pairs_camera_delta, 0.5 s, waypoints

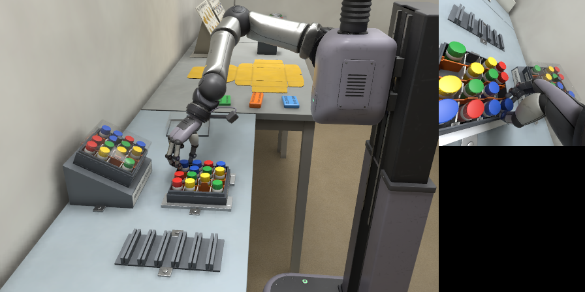R -88 41 1021, -2 90 43, -78 26 -58, 25, tips 12 21 104, 21 58 105, 5 59 105, -9 36 48. Base. Camera 533, 0 -90 -43

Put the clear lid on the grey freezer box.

position x=-1 y=-48 z=-6 rotation rx=+0.1 ry=+0.0 rz=-0.1 grip=+1 thumb thumb_x=+1 thumb_y=+0 thumb_z=+0 index index_x=-1 index_y=+0 index_z=+0 middle middle_x=+1 middle_y=+0 middle_z=+0 ring ring_x=+0 ring_y=-2 ring_z=+8
